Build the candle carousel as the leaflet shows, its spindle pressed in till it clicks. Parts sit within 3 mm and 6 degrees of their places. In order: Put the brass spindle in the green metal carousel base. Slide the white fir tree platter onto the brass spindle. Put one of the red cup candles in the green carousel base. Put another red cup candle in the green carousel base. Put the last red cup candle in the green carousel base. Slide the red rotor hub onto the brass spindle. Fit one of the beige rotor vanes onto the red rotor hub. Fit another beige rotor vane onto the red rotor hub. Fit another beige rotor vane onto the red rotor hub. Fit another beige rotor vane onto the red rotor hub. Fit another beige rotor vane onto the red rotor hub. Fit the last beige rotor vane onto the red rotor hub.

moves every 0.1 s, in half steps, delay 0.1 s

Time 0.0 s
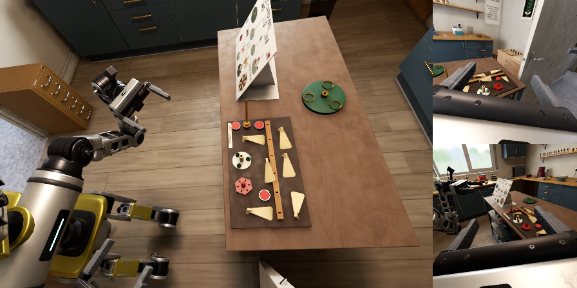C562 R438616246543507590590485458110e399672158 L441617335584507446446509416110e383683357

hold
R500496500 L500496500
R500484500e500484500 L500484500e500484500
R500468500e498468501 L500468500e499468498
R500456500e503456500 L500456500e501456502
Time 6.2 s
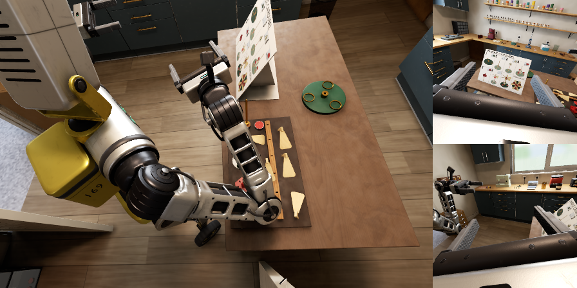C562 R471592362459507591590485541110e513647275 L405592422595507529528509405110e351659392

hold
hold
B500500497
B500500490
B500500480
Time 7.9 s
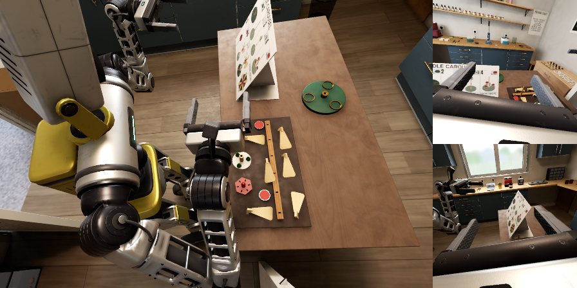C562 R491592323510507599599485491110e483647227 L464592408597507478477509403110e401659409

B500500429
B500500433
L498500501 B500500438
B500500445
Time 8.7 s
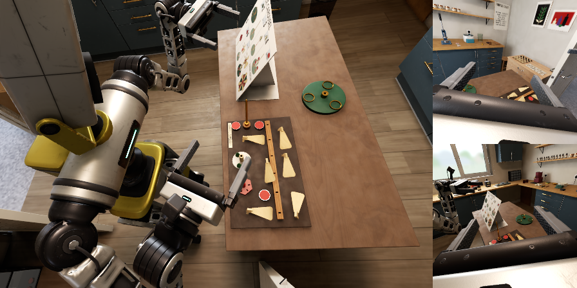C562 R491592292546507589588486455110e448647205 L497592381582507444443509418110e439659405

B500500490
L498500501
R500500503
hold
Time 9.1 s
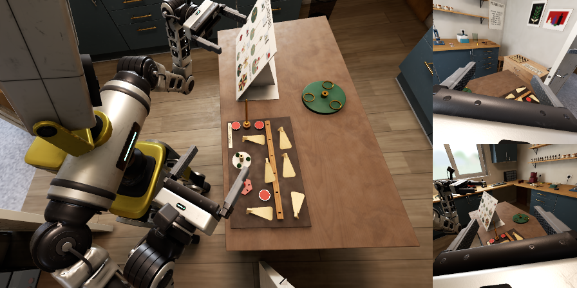C562 R490592289549507587587485452110e445647204 L499592378580507441440509420110e442659404

R500500500
hold
hold
L502502499501500502493
L510512497508496514500
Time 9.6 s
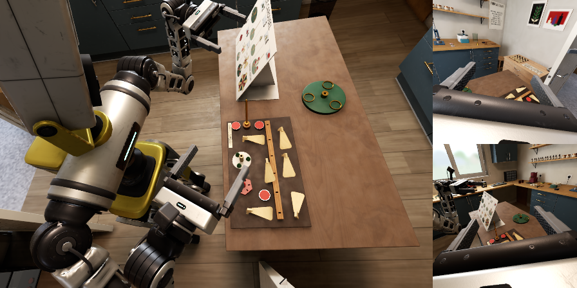C562 R490592289549507587587485452110e445647204 L499592378580507441440509420110e442659404

L519526496516492528489
L525536494523488540500
L531544492529484549488
L533548491531482552500
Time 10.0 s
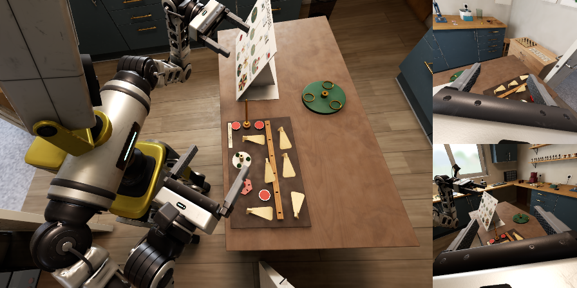C562 R490592289549507587587485452110e445647204 L504599377579535449444506417080e441651413

L533550491529482553487
L540558490525478551500
L546568488521474549489
L552576483511470539500
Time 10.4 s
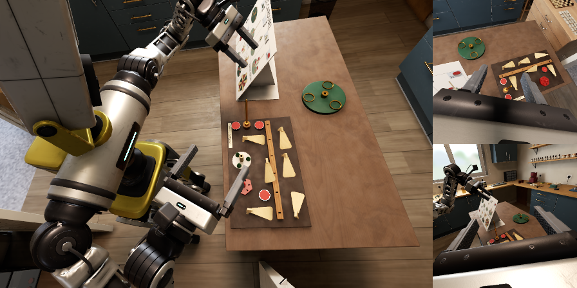C562 R490592289549507587587485452110e445647204 L513611374563572472456504410056e443624429

L557580480505468526494
L550572483500472517500
L538554487497480510500
L518528491497490502500
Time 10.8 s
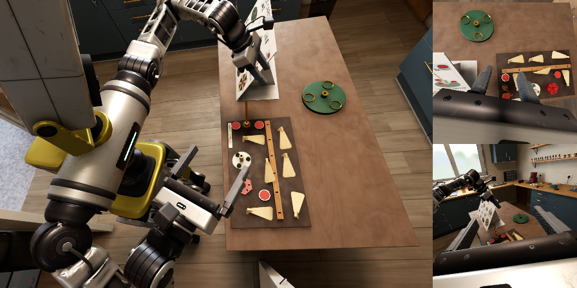C562 R490592289549507587587486452110e445647204 L524627371552585488476501403050e449598432

hold
L502498499
L502498499
L500504503501502502500
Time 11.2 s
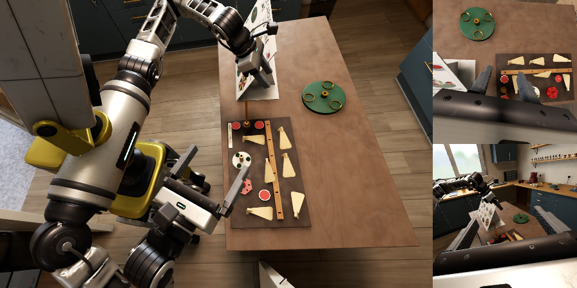C562 R490592289549507587587485452110e445647204 L525630370552585489478500402050e451593431

L490520520509508508500
L481542542518516514500
L474562559526524518500
L468576564530532520500
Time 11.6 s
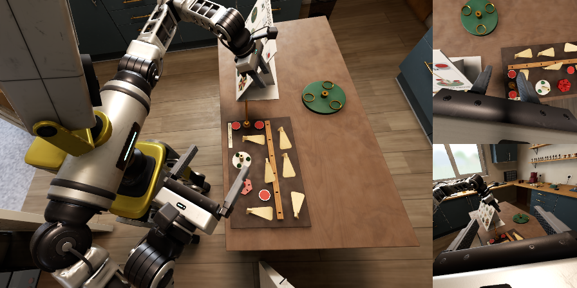C562 R490592289549507587587485452110e445647204 L522636376545589493469508405050e449598432

L462586546517538512500e453606497
L459592518497542500500e424630484
L459588488479544488500
L461580464467542479500
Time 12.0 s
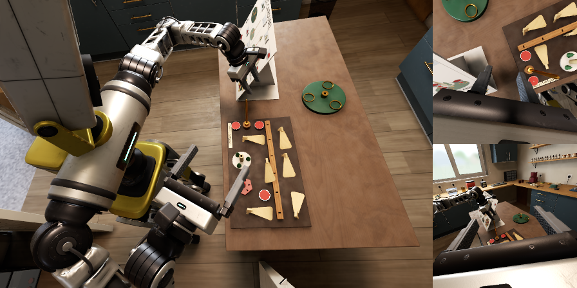C562 R490592289549507587587485452110e445647204 L514656384537592486442511419050e438621431

L463572453460540477500
L465562449458538477500
L471550457464530479500
L477538470474522485500
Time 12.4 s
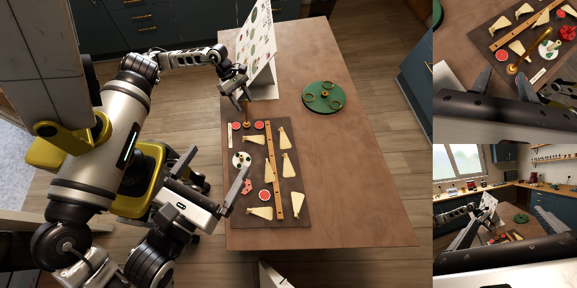C562 R490592289549507587587485452110e445647204 L506671374542575449422501438050e415643419

R500500500 L487520482484512492500
hold
hold
hold
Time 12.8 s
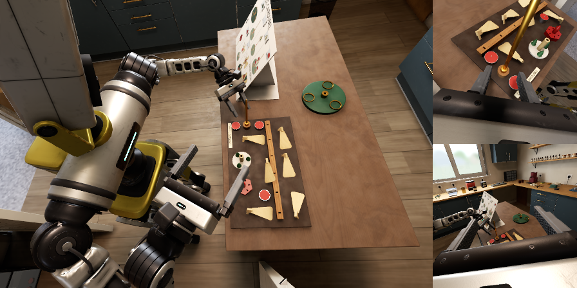C562 R490592289549507587587485452110e445647204 L503674370542567438418500443050e409647413

L508514484502502499481
L517530470502502499480
L522534469
L518528474
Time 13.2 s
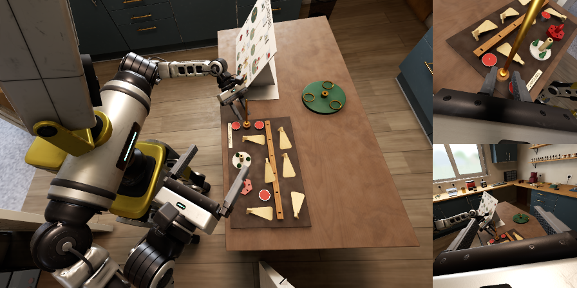C562 R490592289549507587587485452110e445647204 L506679366542567438417500444030e412649413

L510516483
L504508495
L500502500
L500500500
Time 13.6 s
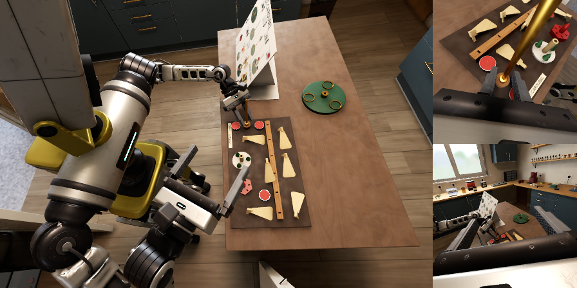C562 R490592289549507587587485452110e445647204 L508682363542567439417500444030e415651412

L500500500500500500470
hold
hold
hold
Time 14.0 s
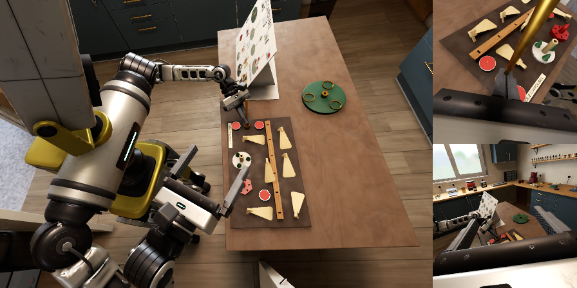C562 R490592289549507587587485452110e445647204 L508682363542567439417501444001e415651412

hold
hold
hold
hold
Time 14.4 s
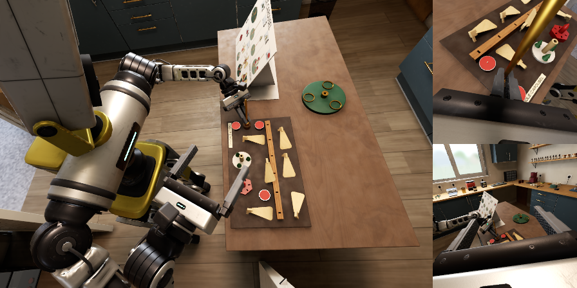C562 R490592289549507587587485452110e445647204 L508682363542567438417500444006e415651412

hold
L500482500
L507462500500496503500
L536456498502482506500
L572464499507466510500
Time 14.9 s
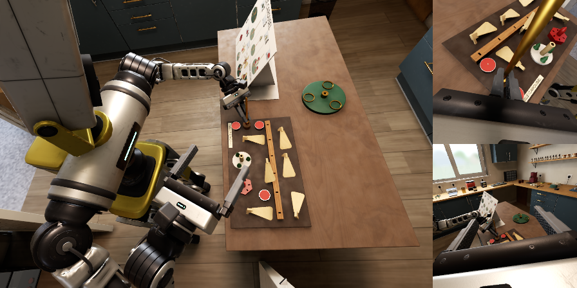C562 R490592289549507587587485452110e445647204 L508678363541568439418499443007e416650413

L597476500510452513500e598510502
L611484502509442516500e617518483
L616488506509438516500e627518466
L618490512511438514500e626516448
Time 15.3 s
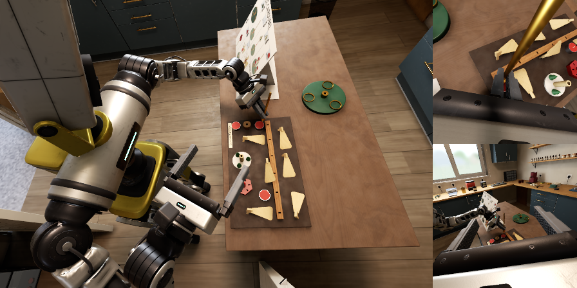C562 R490592289549507587587485452110e445647204 L528672363552575460442496419007e436651413

L616490521509436508500e615512437
L613490531508434504500e603504434
L609494543507436500500e590486450
L605496554507436492500e580460478
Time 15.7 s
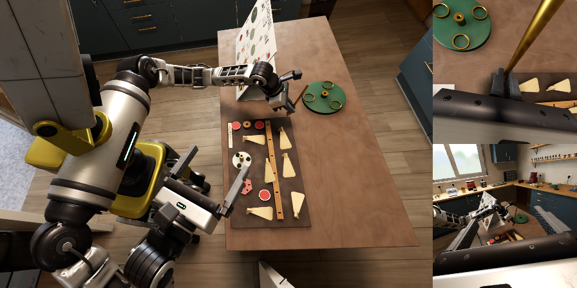C562 R490592289549507587587485452110e445647204 L554670368557582492487500401007e462654400

L599500566506436485500e570448493
L594500577507438482500e564444489
L591502579506440481500e569434486
L586504578506442481500e570424477
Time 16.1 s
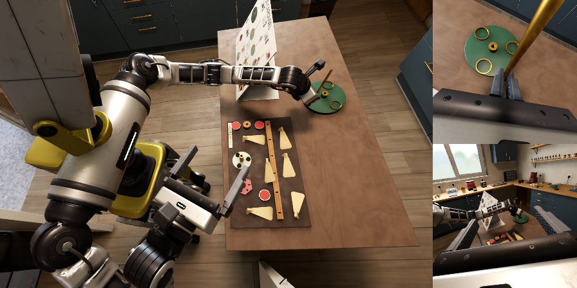C562 R490592289549507587587485452110e445647204 L577670382560576525535503406007e479643396

L566508568505454484500e562434469
L546512548503468488500e544456462
L522510523502484493500e527480473
hold
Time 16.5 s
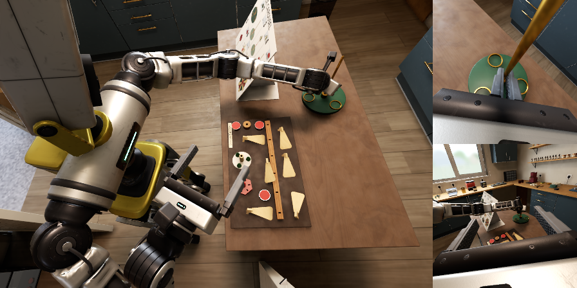C562 R490592289549507587587485452110e445647204 L592671396555568549566500425007e492629390

L499504498500500500500
hold
L500504500
L499514498500500503500
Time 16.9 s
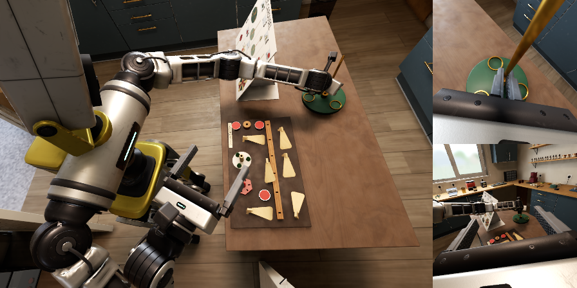C562 R490592289549507587587485452110e445647204 L593672397555567550568500426007e493629388

L498524501498500504500e505494496
L498526501e504492499
L500520503e503496498
L499522498e504500495
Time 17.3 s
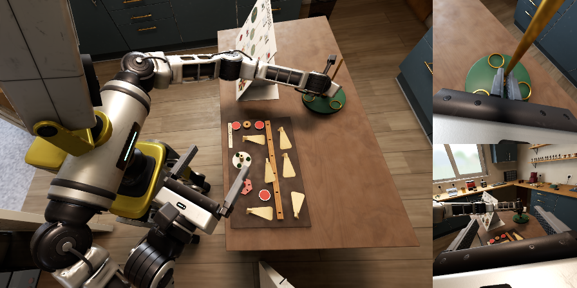C562 R490592289549507587587485452110e445647204 L593676397554568550568500426006e494628388

L499522498e502502493
L500522500e502502493
L500524500e503502490
L499526498e503502490
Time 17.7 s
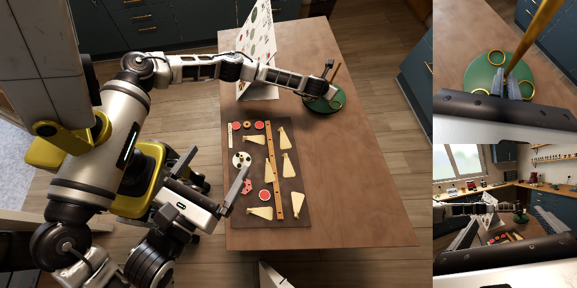C562 R490592289549507587587485452110e445647204 L593681397554568550568500426007e494628386

L499532498e504504489
L499532498
hold
L496532498496500505500
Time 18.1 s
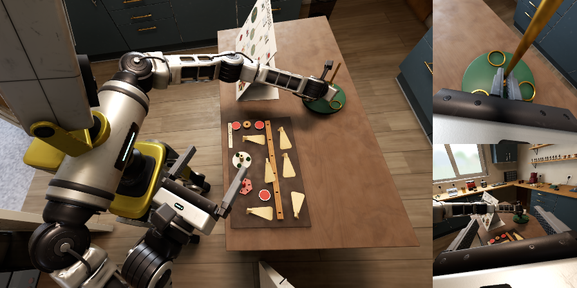C562 R489592289549507587587485452110e445647204 L593681398555566551568500426007e495627386

hold
L498530497
L499518498
L499504498e502486509
L498498497e504482509
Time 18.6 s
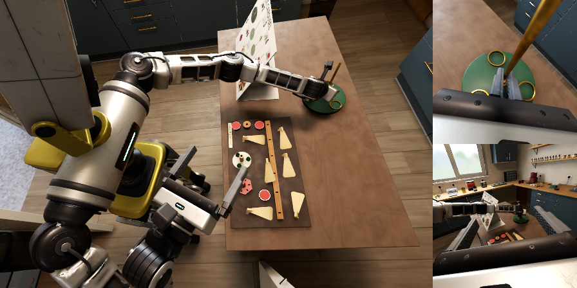C562 R490592289549507587587485452110e445647204 L593681398555566551568500427007e495627386

L498496497e502486503
Le503488500
hold
L499494498
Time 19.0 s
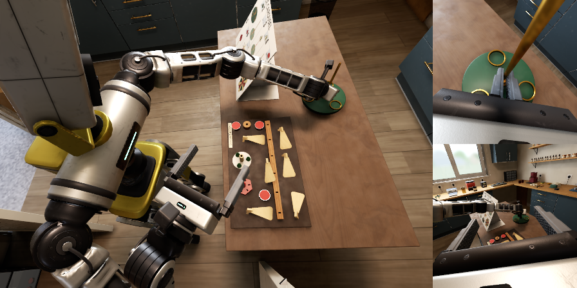C562 R490592289549507587587485452110e445647204 L593681398554567550568500426007e495625387

hold
hold
L486496488
L476496478
L470496473
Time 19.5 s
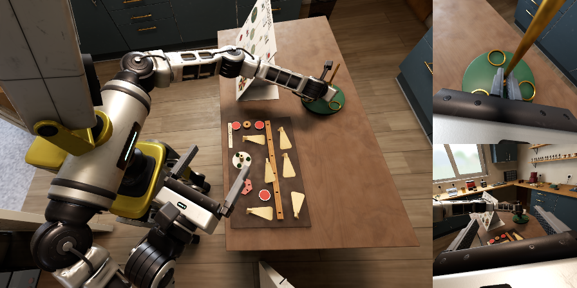C562 R490592289549507587587486452110e445647204 L591681396554568550568500426007e495624388

L470496473
L470498473
L471498474
L470498473
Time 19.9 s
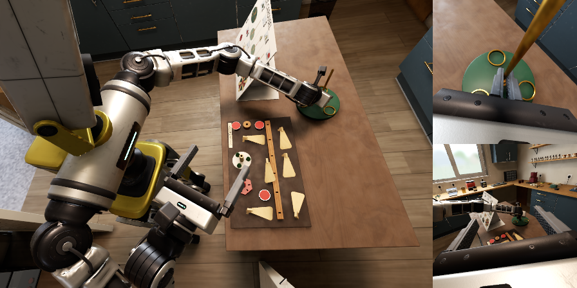C562 R490592289549507587587486452110e445647204 L584681390554568550568500426007e492625393

L471498474
L473500473
L475500476
L485500486
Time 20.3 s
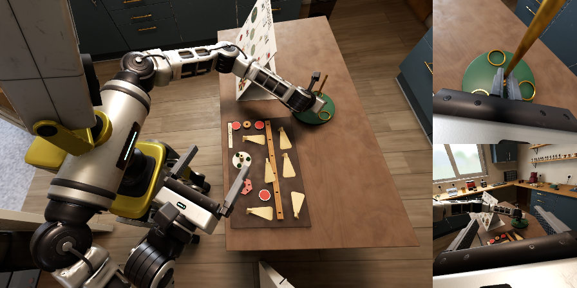C562 R490592289549507587587485452110e445647204 L578681385554568550568500426007e490626396

L494498495
hold
hold
L499500498498500501523
hold
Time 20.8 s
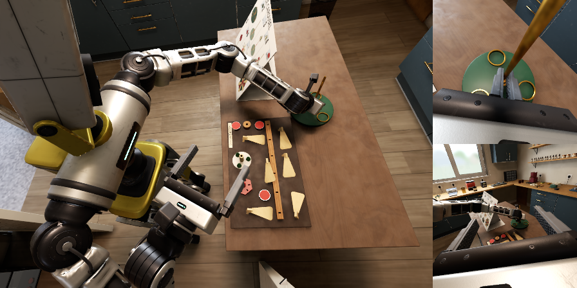C562 R490592289549507587587486452110e445647204 L577681384554568550568500426007e490626396

hold
hold
L498498501500500500506
L491490494
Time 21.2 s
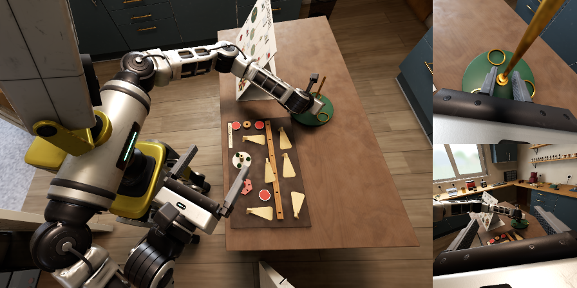C562 R490592289549507587587485452110e445647204 L577681383554568549568500426030e490626396

L484480485500500500514
L475468476
L470462473
L480474483
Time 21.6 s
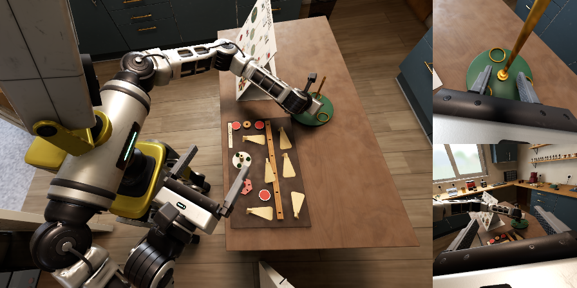C562 R490592289549507587587485452110e445647204 L574677380554568549568500426050e489625398

hold
hold
hold
L474500479490504507500
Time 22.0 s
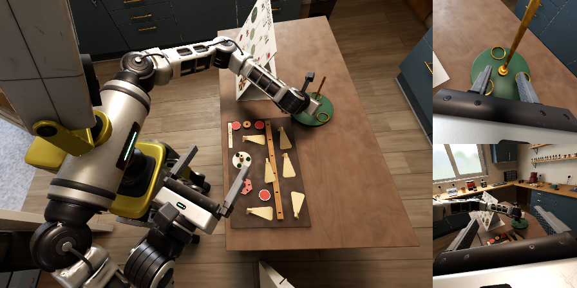C562 R490592289549507587587486452110e445647204 L571673378554568549568500426050e489624399

L448500457481510514500
L425498443472514519500e479486536
L413498433467516522500
L406496428467516522500
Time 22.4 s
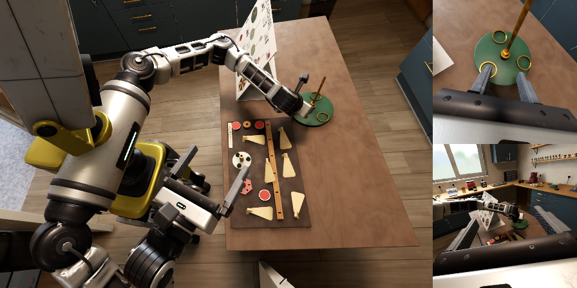C562 R490592289549507587587485452110e445647204 L561673370550579536563496422050e486622404

L405498426470516523500
L405498429476514518500
L405500429484514515500
L407502432491512512500
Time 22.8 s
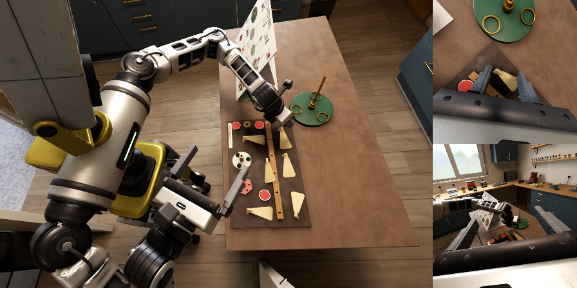C562 R490592289549507587587485452110e445647204 L540672354540591512554487417050e481622410

L408502434499512506500
L409502435507510500500
L411504437514508495500e534526445
L412506438518508491500e545522427
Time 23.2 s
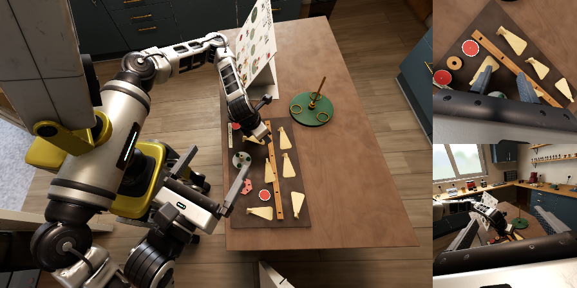C562 R490592289549507587587485452110e445647204 L519672340537592507547488413050e483626406

L414504442521508492500e555508409
L427502449517506492500e554494408
L445502463514504495500e540488420
L471502481509502498500e521492452
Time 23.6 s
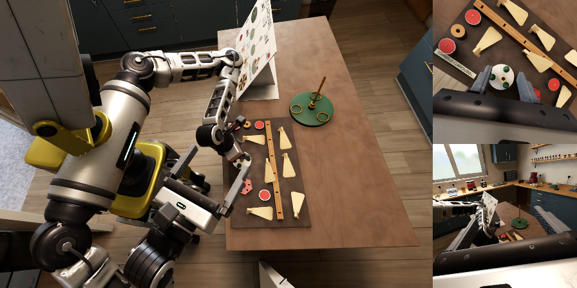C562 R490592289549507587587485452110e445647204 L501673327544588518542497409050e494628387

hold
L500502500
hold
hold
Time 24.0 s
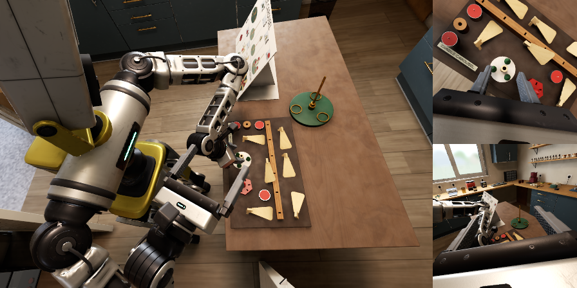C562 R490592289549507587587485452110e445647204 L497674325545587521541500409050e497627381

hold
L507522502500500500481e502492503
L515542506500500500480e503486508
L516546508e503484508
L513540508e504484505
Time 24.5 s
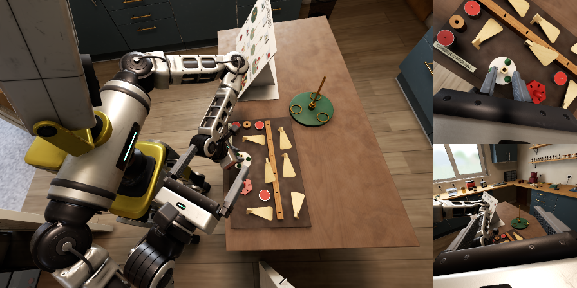C562 R490592289549507587587485452110e445647204 L499678325545587521541500409030e497625382

L508524504e506486501
L503510500e506488498
Le503494498
hold
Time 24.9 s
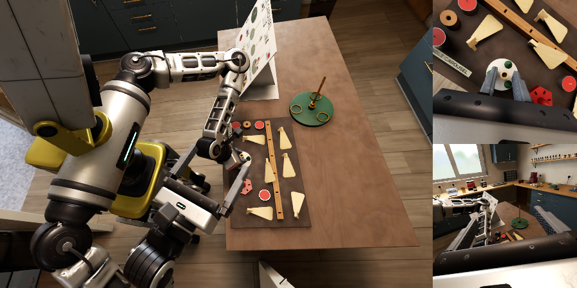C562 R490592289549507587587485452110e445647204 L501684326545587521541500409030e498622382

L500500500
L500500500500500500480
hold
hold
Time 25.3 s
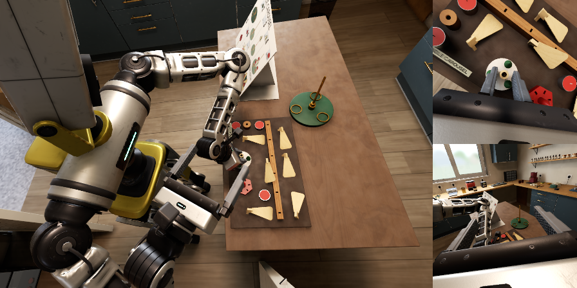C562 R490592289549507587587485452110e445647204 L501684326545587521541500409015e498622382

hold
L500500500500500500495
L500500500500500500504
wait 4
L517476510497502502500
L536450521491502504500
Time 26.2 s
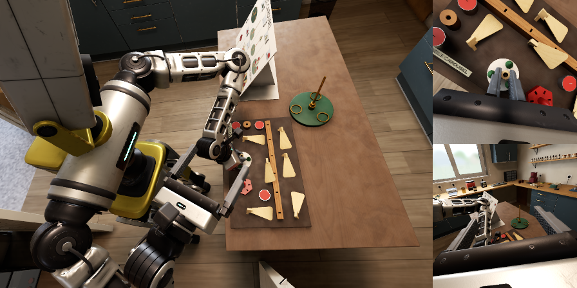C562 R490592289549507587587485452110e445647204 L501684326545587520541500409015e498622382

L556438535486502508500
L573436545486504511500
L580434548486504511500
L581434549484502509500
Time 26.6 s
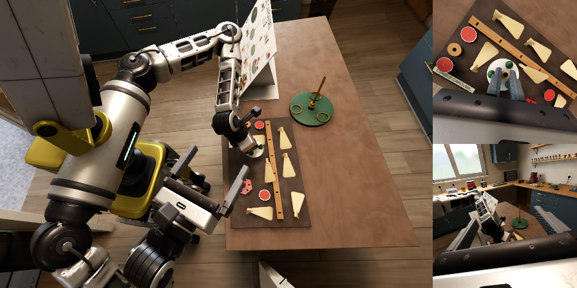C562 R490592289549507587587485452110e445647204 L515670335540591510539494408015e493611398

L583434551488502507500
L585436551492502503500e473462535
L587438553
L589438556503500498500
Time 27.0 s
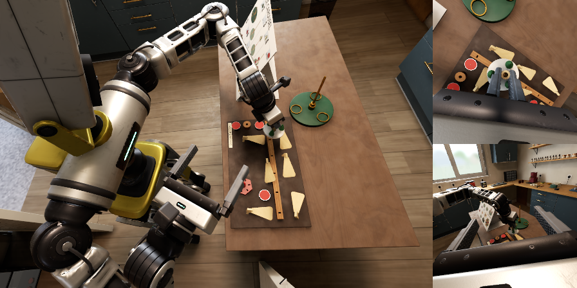C562 R490592289549507587587485452110e445647204 L534655346535593502538488408015e485602410

L589440559508500494500
L589440559513500490500
L591440559516498488500
L589442559519498488500
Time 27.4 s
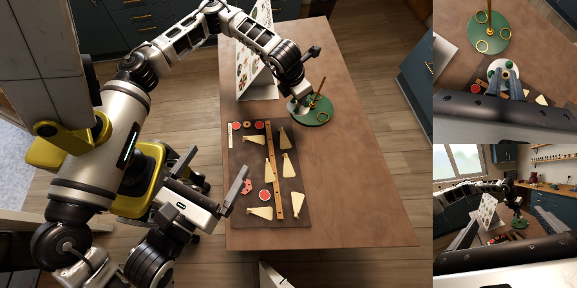C562 R490592289549507587587485452110e445647204 L554642359540591508538492408015e485597410

L577452550517498490500
L560462540513498490500
L534480522508498494500
hold
